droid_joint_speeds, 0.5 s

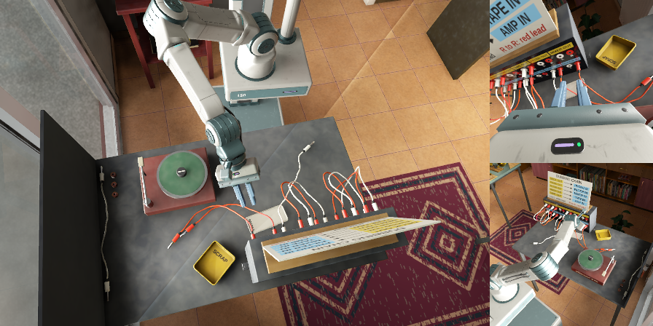R joints 73 56 85 104 116 -34 -145, 661 -116 175, 65 24 -72, 2 -95 -31, 19. Torso joints 392. Camera 881 -194 1020, -37 9 -93, 12 99 5

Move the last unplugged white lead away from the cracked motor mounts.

[0.23, 0.03, -0.16, -0.02, -0.65, 0.37, 0.52, 0.82, 0.002]
